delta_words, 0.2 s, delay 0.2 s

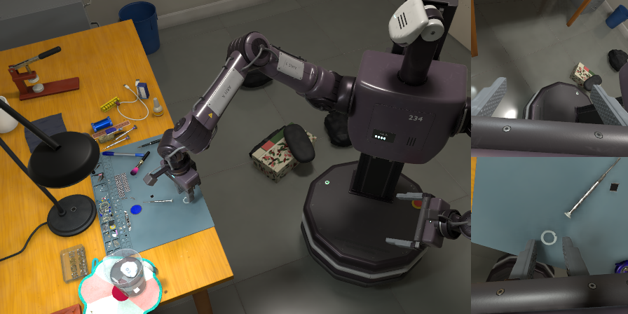R -198 1029 732, 1 100 0, -71 0 70, 33. L 364 1000 610, -61 61 50, 34 -37 86, 110. Camera 1065, -4 77 64, 100 5 0

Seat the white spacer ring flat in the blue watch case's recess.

R down 10 near 1 cw 4 L right 0 tipaway 0
